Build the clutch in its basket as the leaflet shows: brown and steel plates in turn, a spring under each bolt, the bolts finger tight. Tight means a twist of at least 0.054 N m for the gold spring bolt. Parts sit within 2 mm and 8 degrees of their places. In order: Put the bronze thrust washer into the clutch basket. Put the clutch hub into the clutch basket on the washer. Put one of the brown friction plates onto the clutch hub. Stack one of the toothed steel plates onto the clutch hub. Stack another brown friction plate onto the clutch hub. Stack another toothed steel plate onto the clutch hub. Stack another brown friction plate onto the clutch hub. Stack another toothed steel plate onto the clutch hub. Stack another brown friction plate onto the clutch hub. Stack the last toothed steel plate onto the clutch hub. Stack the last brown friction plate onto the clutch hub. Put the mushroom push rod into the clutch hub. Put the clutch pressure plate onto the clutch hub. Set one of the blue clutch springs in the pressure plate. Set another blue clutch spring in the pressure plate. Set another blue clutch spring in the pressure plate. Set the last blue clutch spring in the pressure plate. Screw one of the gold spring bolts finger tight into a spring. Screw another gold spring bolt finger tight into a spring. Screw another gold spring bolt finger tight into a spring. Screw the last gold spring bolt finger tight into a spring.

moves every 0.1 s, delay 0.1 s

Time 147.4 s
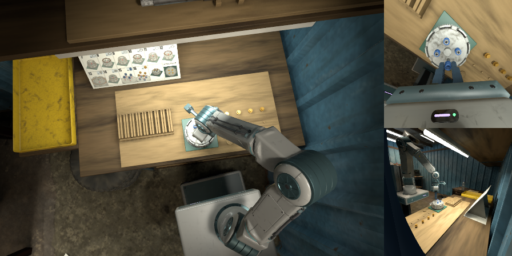C579 R512750297501600500560499580015e558631252

R505508497
R505510497
R502511499
R500512500
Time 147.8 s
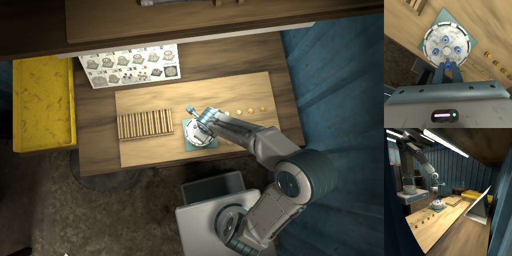C579 R514753296501600500560499580015e558632254

R500513500
R500513500
R500511500
R500506500
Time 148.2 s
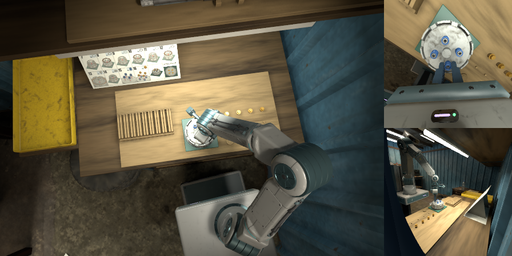C579 R514758296501600500560499580015e557634257

R500502500
hold
hold
R500501500500500500510
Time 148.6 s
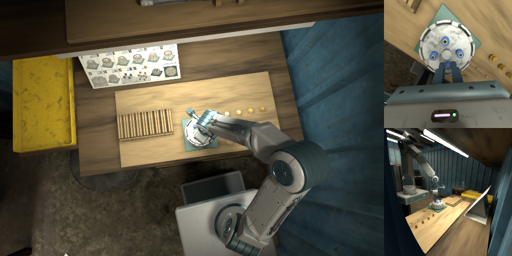C579 R514759296501600500561499580015e557634258

R500501500500500500509
hold
hold
R500493500500499500500
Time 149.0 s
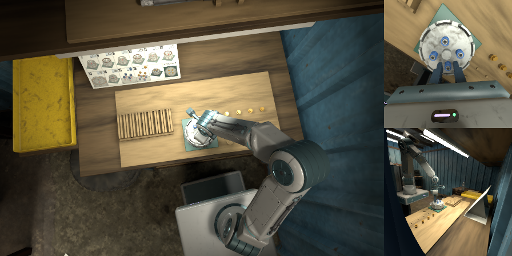C579 R514760296501600500561499580024e557635258

R500482500
R504477503500494500500
R509482508500487500500
R513490514500482500500
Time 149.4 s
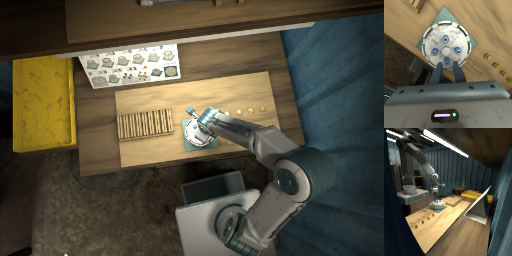C579 R515753297501600501555499583024e558632254

R515497516500480500500e522510506
R516502516500479500500e523513509
R517505516500480500500e520513510
R516506517500480500500
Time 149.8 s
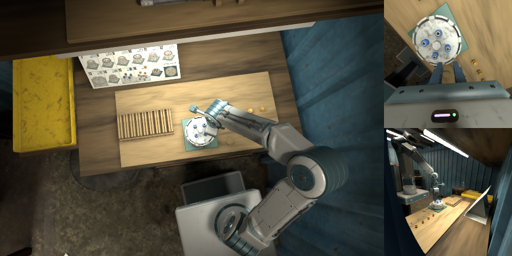C579 R521752303501600500529499596024e566635255

R515507516500480500500
R516508516500480500500
R516508515500480500500
R515509515500480500500
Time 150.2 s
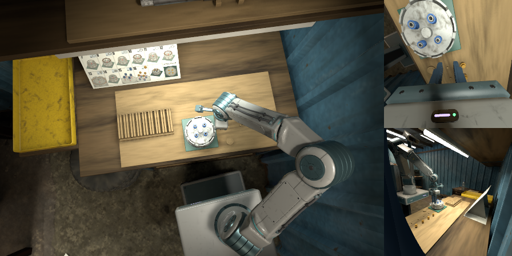C579 R529755311500600500496500600024e576643260

R514510515500480500500
R514511515500480500500
R514512515501480500500
R514513513501480500500
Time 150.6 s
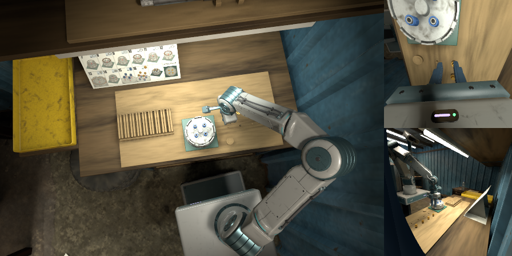C579 R535760317500600500466500594024e582650265

R513514512500480499500
R510514510500482499500e513519509
R507512508500486500500e511516507
R504508504500492500500
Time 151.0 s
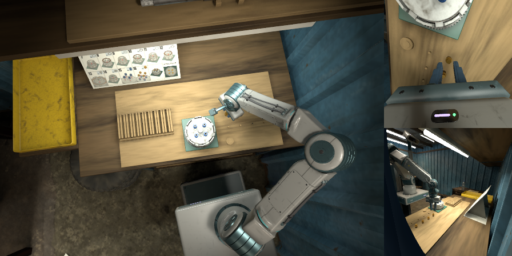C579 R539765321501600500445500584024e586656267

R502503501500497500500
hold
hold
R499507501501499500500
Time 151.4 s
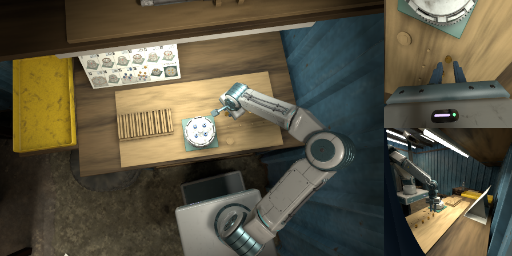C579 R540766322500600500441500581024e588658269

R498515501501498500500
R499517500500498500500
R500514500
R500508500
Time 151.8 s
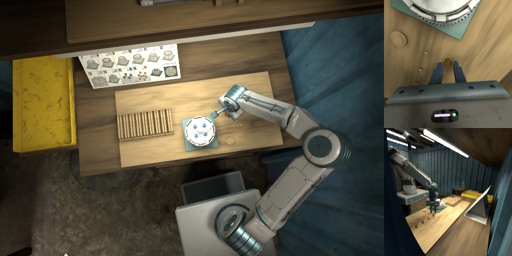C579 R539772322500600500439500579024e587660271

R499503500
hold
R500500500500500500485
hold
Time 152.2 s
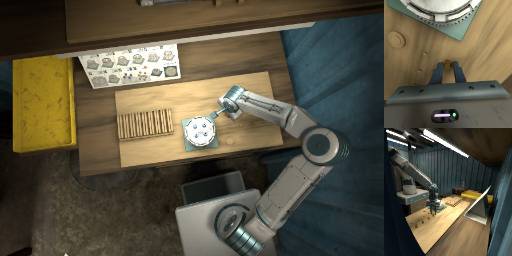C579 R539773322500600500439500579022e587662272

hold
hold
R500498500
R500489500500499500500
R500480499500497500500
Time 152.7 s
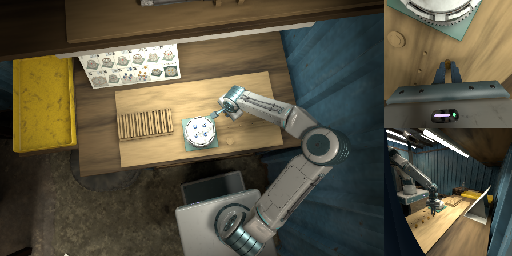C579 R539773322500600500439500579012e587661272

R499479499500491500500
R497483498500485500500e506497493
R496486498500482500500
R494487496500481500500
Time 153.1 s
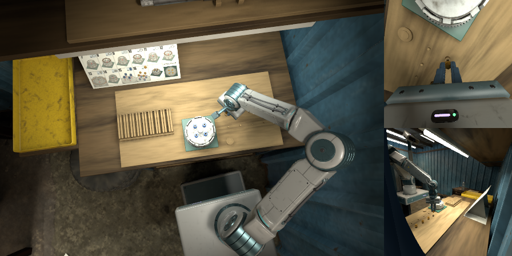C579 R538765322500600500430500571012e588658268

R493488495500480500500
R492489494500480500500
R492489494500480500500
R491489494500481500500
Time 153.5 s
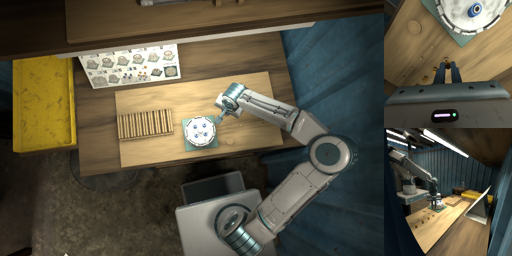C579 R536760320500600500412500548012e590657266

R491490494500481500500e504502499
R491491494500481500500
R491491493500480500500
R490491493500480500500
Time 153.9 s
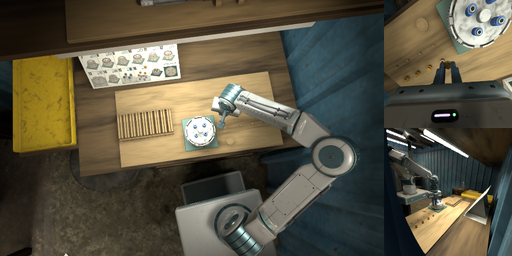C579 R532756317500600501402500522012e591657266

R489491493500481500500
R490492493499481500500
R490493493499480500500
R489493493500480500500
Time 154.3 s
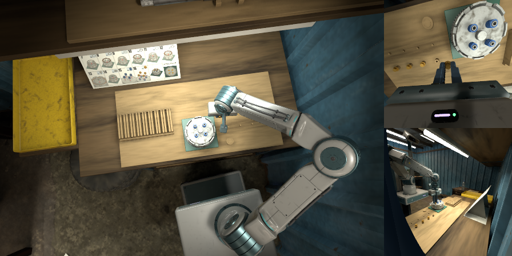C579 R528752314501600500400501493012e591657265

R489493492500481500500e502504502
R488494492500481500500
R489495492500481500500
R488495492500480500500
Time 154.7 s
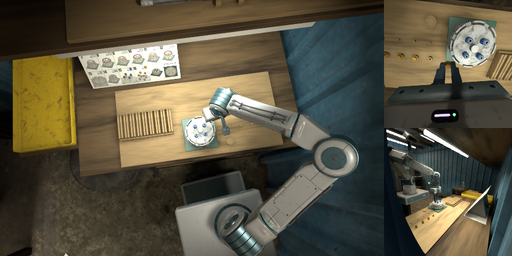C579 R523749311501600500406501465012e591658266

R488496492500480500500
R488497492500481501500
R488499492500481500500
R488500492500482500500
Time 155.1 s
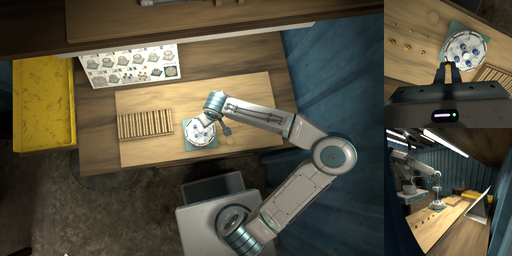C579 R518748308500600500420500439012e591659268

R490501493500485500500
R494502495500490500500e501507505
R497501498500495500500e501506503
Re501503501
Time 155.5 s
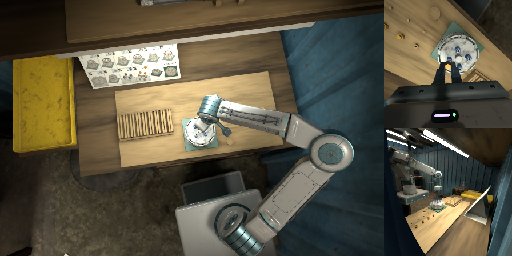C579 R514748305501600501436501424012e590661270

R500500500
hold
hold
hold
R498504501499500502500
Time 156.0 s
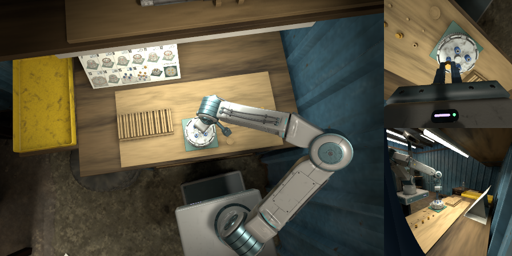C579 R514748305500600500437501423012e590662270

R496509502498500503500
R496510502
R498509501
R499508500501500498500
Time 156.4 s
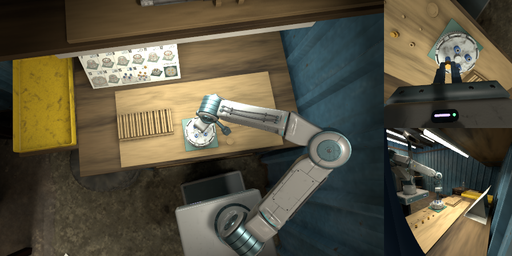C579 R513751305498600499437497423012e590665272

R499507500501500497500
R499504500501500497500
hold
R500500500
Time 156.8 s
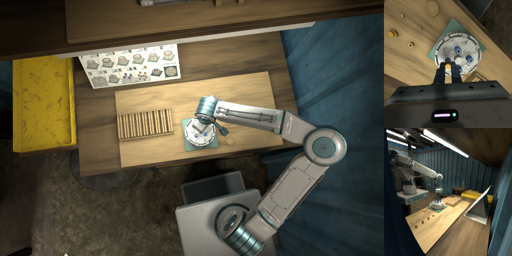C579 R513754305501600500437501423012e588664273

hold
R500500500500503500500
R500501500500520500500
R500501500500538500500
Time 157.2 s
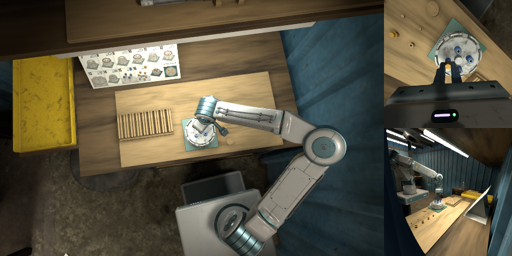C579 R513754305501600500435501424012e588664273

R500501500500547500500
R500501500500548500500
R500502500500549499500
R500501500500549499500
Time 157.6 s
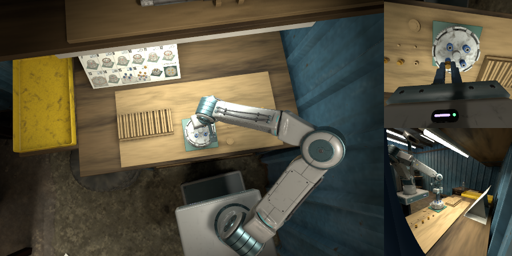C579 R513754306501600500403501475012e583657271

R500501500500549500500
R500501500501548500500
R500501500501548499500
R500501500500549499500
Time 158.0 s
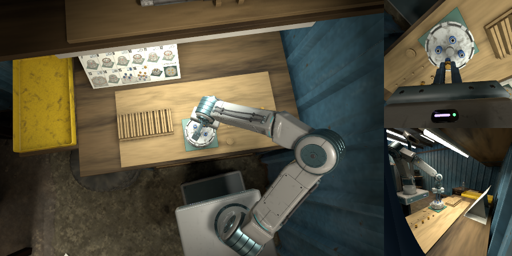C579 R512754306501600500415501552012e573647266

R500501500500549500500
R500501500500549500500
R500501499500548500500
R500501499500548499500
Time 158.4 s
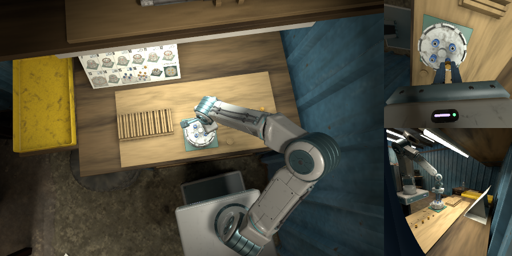C579 R512754306500600500462500592012e567642264

R501501499500549499500
R501501499500549499500
R501501499501548499500
R500501499500548499500
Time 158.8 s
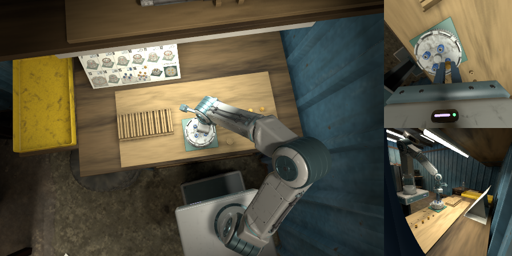C579 R512754306501600500531500595012e558636260

R500501499500549499500
R501501499500549499500
R501501499501548499500
R501501499501548500500
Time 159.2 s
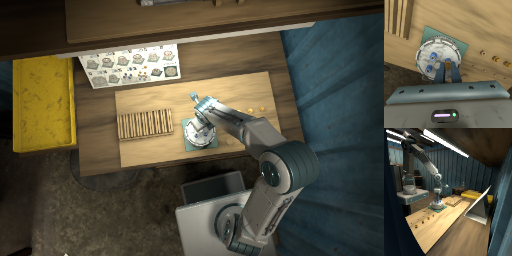C579 R512754306501600500586499551012e550633257

R500501499500549500500
R500501499500549500500
R501501499500548499500
R501501499501548499500
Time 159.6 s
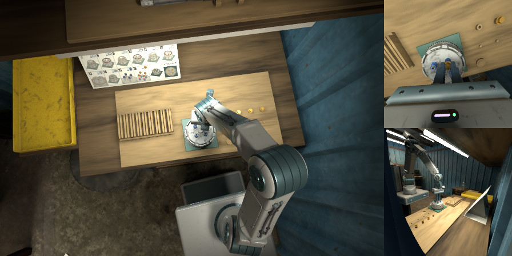C579 R512754306501600500598499482012e543631255

R501502499501549499500
R500502499501549499500
R500501499500548499500
R501501499500548499500
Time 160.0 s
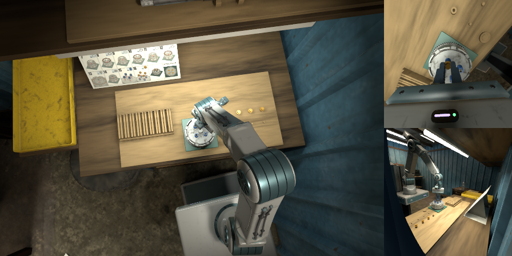C579 R512754306502600501563499422012e536630253

R501501499501549499500
R501501499501549499500
R500501499501548500500
R500501499501548500500
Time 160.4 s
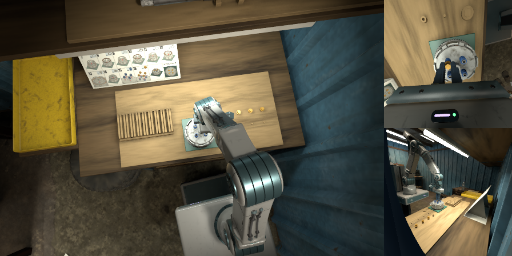C579 R512754306502600500497500400012e530630251

R500502499501549499500
R501501499501549499500
R501501499501542500500
R501501500500525500500
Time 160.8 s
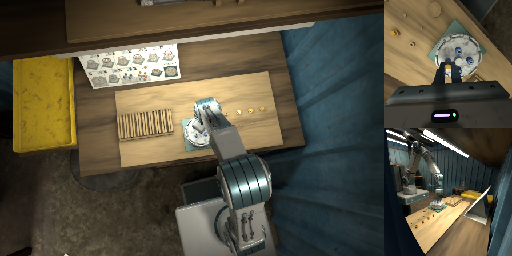C579 R512754306502600500432501426012e525630250

hold
hold
R500501499500499500512
hold
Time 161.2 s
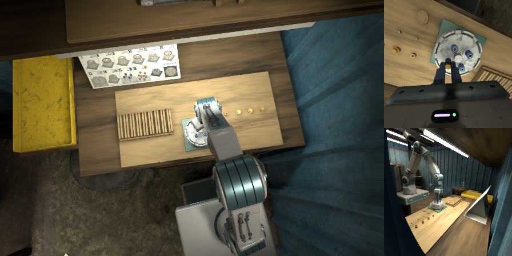C579 R512754306501600499418501443012e523630249

hold
R500500501500483500500
R500499501499460500500
R500499500499447501500
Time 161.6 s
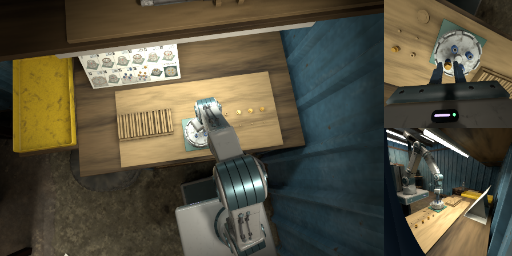C579 R512754305501600499423501436024e524630250

R500499500499443501500
R500499500499443501500e517500505
R500500500499443501500
R501500500498443501500
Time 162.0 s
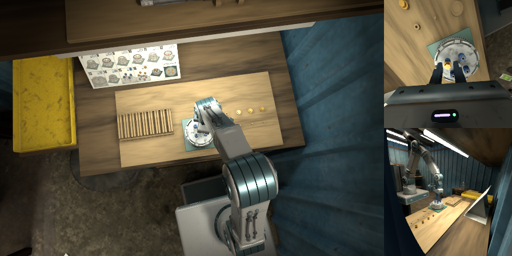C579 R512754306502600499493499400024e530630251

R500500500498442501500
R499500500499443501500
R500500500499443501500
R500500500499443501500
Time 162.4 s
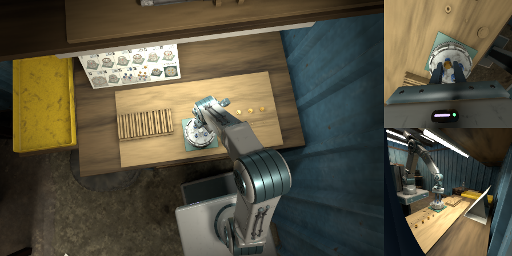C579 R512754306502600499569498428024e536630253

R500500500499443501500e518503506
R500500499499443501500
R501500499499443501500
R500500500499443501500
